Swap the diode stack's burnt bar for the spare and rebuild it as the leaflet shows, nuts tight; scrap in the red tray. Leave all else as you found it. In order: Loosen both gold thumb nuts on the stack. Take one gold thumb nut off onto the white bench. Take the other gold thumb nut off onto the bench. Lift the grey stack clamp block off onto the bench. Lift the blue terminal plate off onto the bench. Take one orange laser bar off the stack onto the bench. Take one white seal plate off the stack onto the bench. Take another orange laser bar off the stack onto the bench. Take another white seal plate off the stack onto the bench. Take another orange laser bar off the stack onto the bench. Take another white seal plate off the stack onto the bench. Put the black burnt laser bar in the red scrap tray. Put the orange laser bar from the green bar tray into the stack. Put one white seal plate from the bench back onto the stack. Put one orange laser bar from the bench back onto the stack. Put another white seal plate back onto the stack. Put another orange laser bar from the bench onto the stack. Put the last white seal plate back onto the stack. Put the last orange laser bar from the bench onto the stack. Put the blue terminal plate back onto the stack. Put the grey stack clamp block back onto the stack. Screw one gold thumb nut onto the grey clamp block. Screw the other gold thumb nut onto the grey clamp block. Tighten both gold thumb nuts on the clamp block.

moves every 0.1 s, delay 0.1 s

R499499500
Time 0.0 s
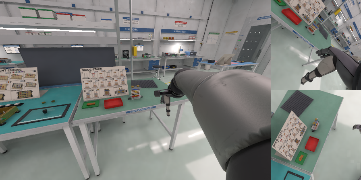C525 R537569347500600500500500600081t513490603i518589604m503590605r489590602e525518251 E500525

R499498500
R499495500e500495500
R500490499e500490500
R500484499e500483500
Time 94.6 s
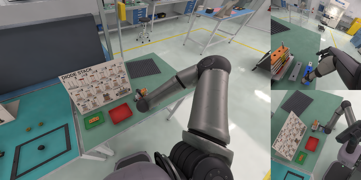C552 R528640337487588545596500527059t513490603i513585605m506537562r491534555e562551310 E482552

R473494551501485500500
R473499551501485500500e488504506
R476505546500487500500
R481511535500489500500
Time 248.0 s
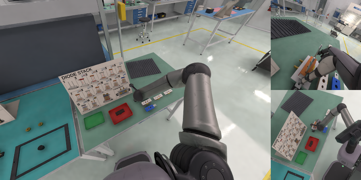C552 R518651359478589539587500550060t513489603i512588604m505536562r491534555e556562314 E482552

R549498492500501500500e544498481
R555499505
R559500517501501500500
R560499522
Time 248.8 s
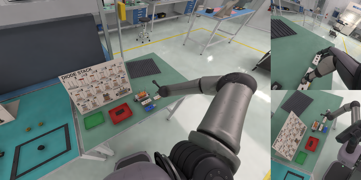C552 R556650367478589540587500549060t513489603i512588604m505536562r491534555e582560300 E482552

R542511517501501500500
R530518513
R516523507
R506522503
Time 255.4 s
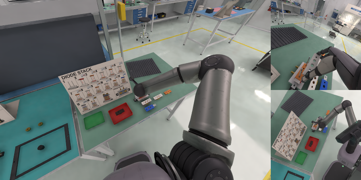C552 R517633357478588542588499548056t513493604i513586605m506537552r491536546e563550309 E482552

R493504509
hold
R499500500
hold
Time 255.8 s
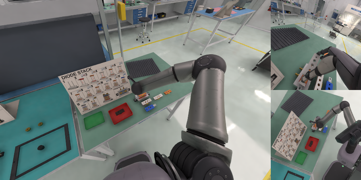C552 R515634361478588542587499548056t513493604i513586605m506537552r491536546e559551310 E482552

hold
R499500499
R499501499
R499502499
R499504499
R499505499
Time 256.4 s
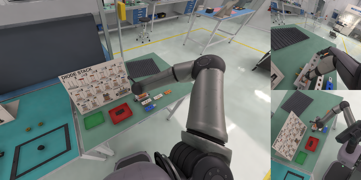C552 R515635361478588542587499548056t513493604i513586605m506537552r491536546e559552311 E482552

R500506500
R501506500
R501505500
R501504500
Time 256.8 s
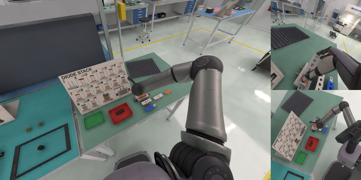C552 R515637361478588542587499548056t513493604i513586605m506537552r491536546e559553311 E482552

R499503499
R498502498
R496500497
R495499497
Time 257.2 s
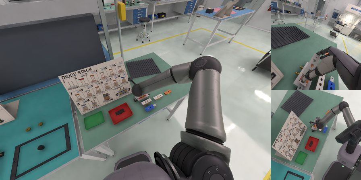C552 R515638361478588542587499548056t513492604i513585605m506537552r491536546e558554312 E482552

R497499498
R499499499
R499499501
R498499502
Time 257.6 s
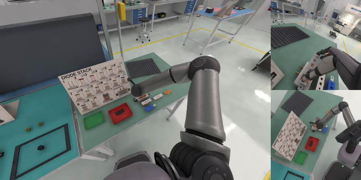C552 R514638361478588542588499548056t513493604i513586605m506537552r491536546e557554312 E482552

R499499500
R500500498
R501500497
R501500496
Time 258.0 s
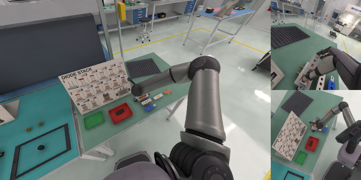C552 R514638361478588542587499549056t512493604i512586605m506537552r491536546e557554312 E482552

R500500498
R499500500
R498502500
R499504500
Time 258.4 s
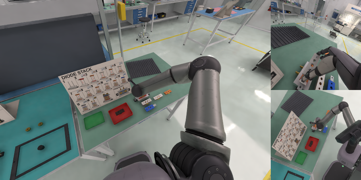C552 R515639360478588542587499549056t513493604i513586605m506537552r491536546e558554312 E482552

R499506499
R499506499
R499506499
R499505499
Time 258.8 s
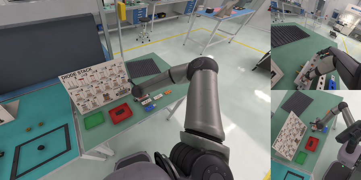C552 R515641361478588542587499548056t513493604i513586605m506537552r491536546e557555312 E482552

R499506499
R499506499
R499506499
R499505499
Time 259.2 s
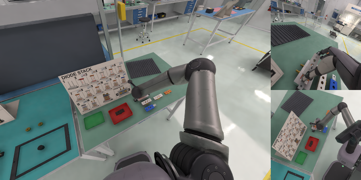C552 R515643361478588542587499548056t513493604i513586605m506537552r491536546e556556313 E482552

R499506499
R499506499
R499506499
R499506499
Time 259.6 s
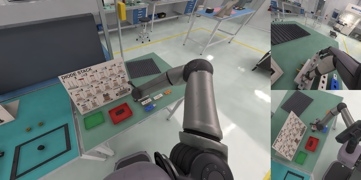C552 R515646361478588542587499548056t513493604i513586605m506537552r491536546e555558314 E482552

R499506499
R499506499
R499506499
R499506499t500513502i500486503
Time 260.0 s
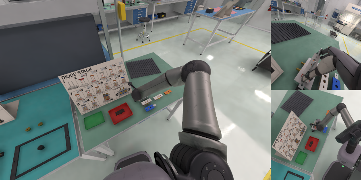C552 R515648361478588542587499549056t513493604i513586605m506537552r491536546e554559314 E482552

R499505499
R499505499
R499506499
R499506499
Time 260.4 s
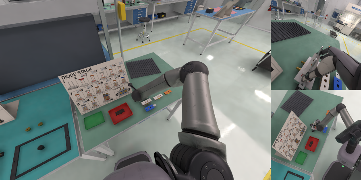C552 R515650361478588542587499548056t513493604i513586605m506537552r491536546e553560315 E482552

R499506499
R498505499
R498504499
hold
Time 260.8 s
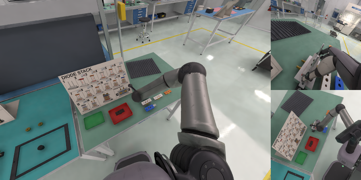C552 R515653361478588542587499548056t513493604i513586605m506537552r491536546e553562315 E482552

hold
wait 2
Rt500506502i500493502
Rt500499500i500501500
Rt500499500i500501500
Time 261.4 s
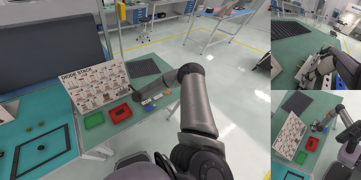C552 R514653361478588543587499548056t513493604i513586605m506537552r491536546e552562315 E482552

Rt500498499i500502499
Rt500498499i500502499
R500499499
hold
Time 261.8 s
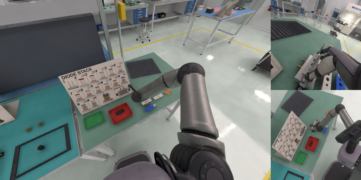C552 R514653361478588542587499549059t513491604i513589604m506537552r491536546e552562315 E482552

Rt500499500m500499503r500499503
Rm500499505r500499504
Rm500500506r500500505
Rm500500505r500499505
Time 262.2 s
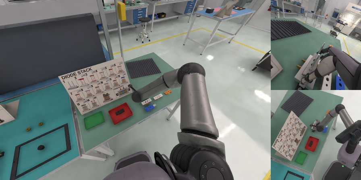C552 R515653361478588542587499549062t513489603i513590603m506536555r491535549e552562315 E482552

Rm500500505r500499504
Rr500499503
Rr500499502
hold
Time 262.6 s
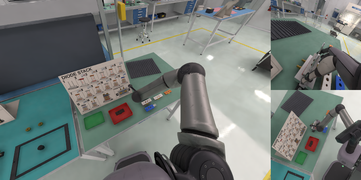C552 R515653361478588542587499548061t513489603i513590603m506536561r491534554e552562315 E482552

Rm500500501
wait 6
R501495497
R503487494
R513485488e521491493
R527488481
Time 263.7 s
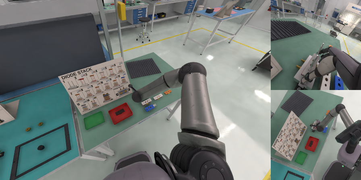C552 R515652360478588542587499548061t513489603i513590603m506536562r491534555e554561315 E482552

R543494484
R554497497
R560499511
R563500521499499500500
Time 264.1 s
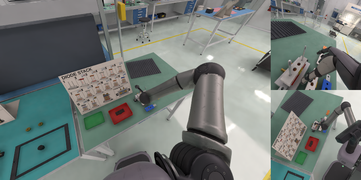C552 R528649356478588542587499549061t513489603i513590603m506536562r491534555e566559310 E482552

R564500526
R564499527
R562500526500500500500e530507477
R558503525e523509482
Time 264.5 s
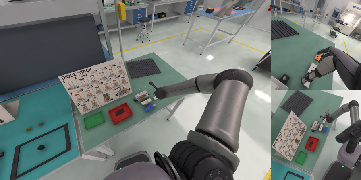C552 R551649364477588541587500549061t513489603i513590603m506536562r491534555e581559301 E482552

R549509521499500500500
R535517515
R521523509
R509525504
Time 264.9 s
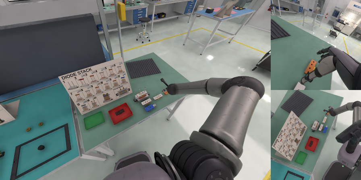C552 R568653372476588540587501550061t513489603i513590603m506536562r491534555e586562297 E482552

R502520501
R500512499
hold
hold
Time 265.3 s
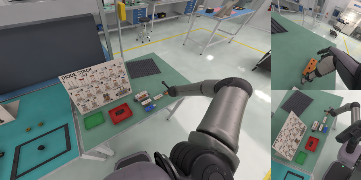C552 R571660373477589540587500550061t513489603i513590603m506536562r491534555e584566300 E482552

hold
hold
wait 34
R499505500
R500511500
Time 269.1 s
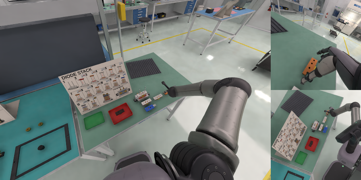C552 R571661373477588540587500550061t513489603i513590603m506536562r491534555e584566300 E482552

R500514500
R500513500
R499508500
hold
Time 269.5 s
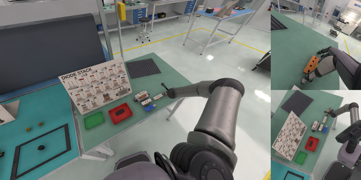C552 R571665374477588540587500550061t513489603i513590603m506536562r491534555e582568302 E482552

R499500499
hold
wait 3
Rt500505501i500489502
hold
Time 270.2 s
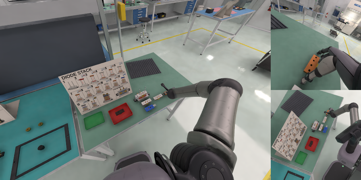C552 R571666374477588540587500550061t513489603i513589603m506536562r491534555e581569302 E482552

Ri500490501
Rt500507500i500493500
Ri500493500
Rt500506500i500493500
Rt499506500i499492500
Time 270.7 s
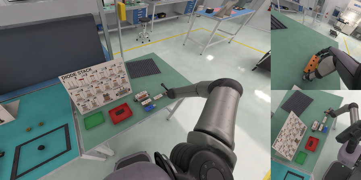C552 R571666374477588541587500550046t513498604i513577605m506536562r491534555e581569302 E482552

Rt499504500i499497500
Rt499508501i500492501m500500499
Rt500515501i501485500m500500497r500500498
Rt501520500i502479499
Ri501480499m500500497r500500497
Rm500500497
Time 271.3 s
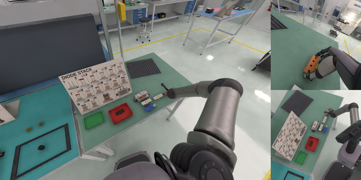C552 R571666374477588541587500550042t513501604i513575605m506536561r491534554e581569302 E482552

Rr500500498
Rm500500497r500500498
hold
Rm500500497r500500498
hold
Rm500500498r500501498
R500499500
R500497500
R500495500m500501499r500501499
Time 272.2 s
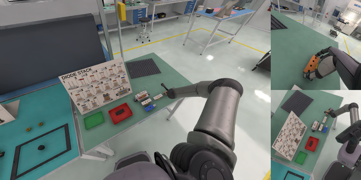C552 R571666374477588540587500550042t513501604i513574605m506537554r491534548e581569302 E482552

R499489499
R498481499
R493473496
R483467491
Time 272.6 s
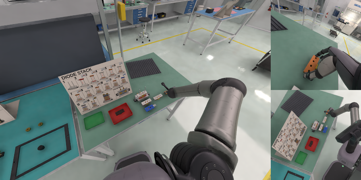C552 R571663373477588540587500550042t513501604i512574605m506537553r491535548e582567301 E482552

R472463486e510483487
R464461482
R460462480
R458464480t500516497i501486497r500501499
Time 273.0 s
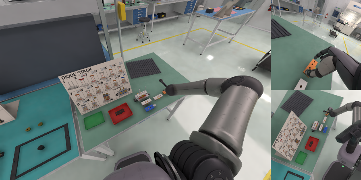C552 R563650370477588541587500550022t514514605i513559605m506538553r491535548e586560297 E482552

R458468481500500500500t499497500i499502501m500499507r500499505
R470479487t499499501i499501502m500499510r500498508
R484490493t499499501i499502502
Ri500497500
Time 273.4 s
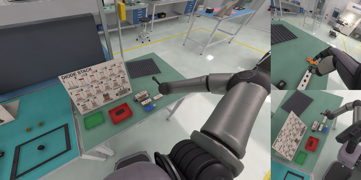C552 R550639363477588541587500549013t513520604i513555605m506536558r491534551e584554296 E482552

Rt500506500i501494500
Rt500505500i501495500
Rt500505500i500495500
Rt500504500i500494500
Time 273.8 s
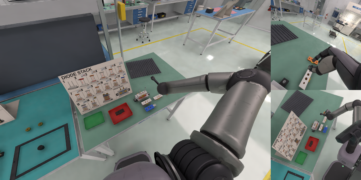C552 R549639363477588541587500549006t513525604i514550606m506536563r491534555e584554296 E482552

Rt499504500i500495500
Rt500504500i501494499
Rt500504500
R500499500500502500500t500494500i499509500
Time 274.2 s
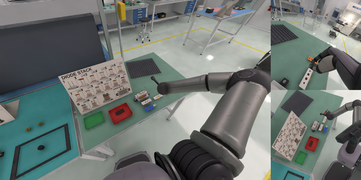C552 R549639363477588541587500549000t512529604i514544606m506536563r491534555e584554296 E482552

R501499500500506500500t500485500i499521500
R503500502500511500500t500477500i499528500
R505501503500516500500t500473500i499529500
R507502505500522500500t500472499i500528499
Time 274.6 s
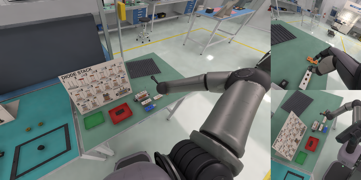C552 R549639363479588542590501544018t513518605i513560606m506537563r491534555e582554298 E482552

R509502506500528499500t500480498i500519498
R510503508500533499500t500489498
R510503508500535500500
R510503508500536500500
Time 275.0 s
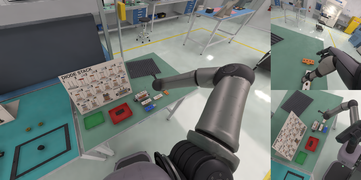C552 R553640366493588546599500514058t513491604i513586605m506537563r491534555e575554304 E482552

R511502509500536500500i500503499
R511502509500536500500
R511502509500535500500
R511503509500535500500
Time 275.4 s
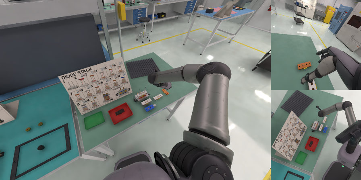C552 R558641369514588545595501470060t512490603i513587604m506537563r491534555e566558310 E482552

R511503510500535499500
R512502510500535499500
R512502510501534499500
R510501507501528500500
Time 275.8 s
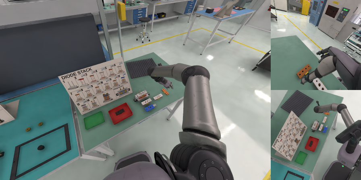C552 R563642372532588534574500433060t512490603i513588604m506537563r491534555e556566315 E482552

R505501504501517500500
R502499501
hold
hold
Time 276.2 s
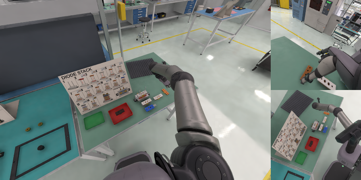C552 R566643374539588526555500416060t512490603i513588604m506537563r491534555e549574317 E482552

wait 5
R500499498
hold
hold
hold
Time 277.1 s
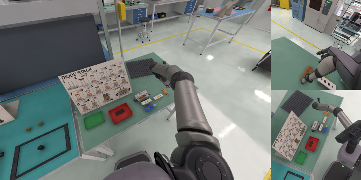C552 R566643374539588526555500416060t512490603i513588604m506537563r491534555e549574317 E482552

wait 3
R500501499e501504500
R500508499e501511500
R500518499e499519500
R499523499e498522500
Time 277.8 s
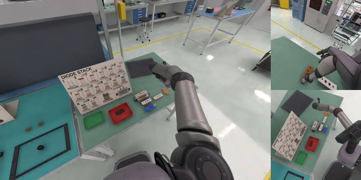C552 R566643374539588526555500416060t512490603i513588604m506537563r491534555e550574317 E482552

R499525499e498525501
R499525499e500526500
R499525499e501527500
R499523499e502527500
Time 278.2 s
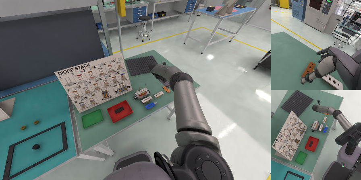C552 R566644374539588526555500416060t512490603i513588604m506537563r491534555e549574317 E482552

R499518499e502521500
hold
hold
hold
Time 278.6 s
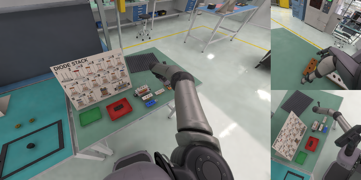C552 R566642374539588526555500416060t512490603i513588604m506537563r491534555e550574317 E482552

hold
hold
hold
hold
hold
hold
R500499499
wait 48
R499504499500501500500
